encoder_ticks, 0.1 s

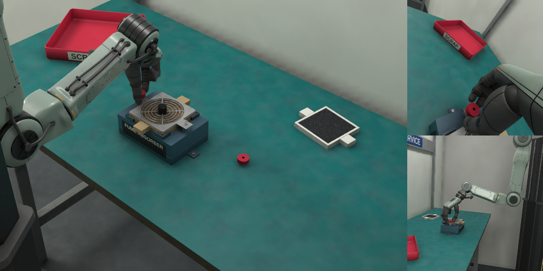R joints 27 -3 109 23 -76 -38, 510 -120 100, 0 1 -100, 98 19 0, 30, tips 20 32 148, 31 81 150, 8 81 150, -13 49 77. Torso joints 834. Base. Camera -693 -530 992, 76 16 -63, 21 -98 1
2360,2012,3284,2307,1180,1617,30,20,32,148,31,81,150,8,81,150,-13,49,77,834,0,0,2048

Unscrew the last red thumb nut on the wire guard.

2311,1980,3317,2187,1244,1828,30,20,31,148,31,81,150,8,81,150,-13,49,79,834,0,0,2048
